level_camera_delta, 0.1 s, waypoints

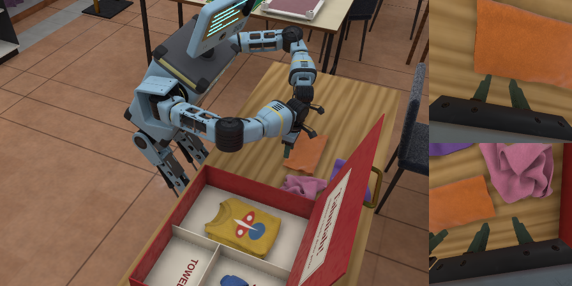R 302 1135 1205, -2 100 -1, -44 -1 -90, 50. L 377 1205 1408, 0 100 0, -44 0 -90, 39. Base. Camera 2056, 0 67 74, 100 0 0

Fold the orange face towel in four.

R500500500500501500500 L496510490500499500500 B500500500
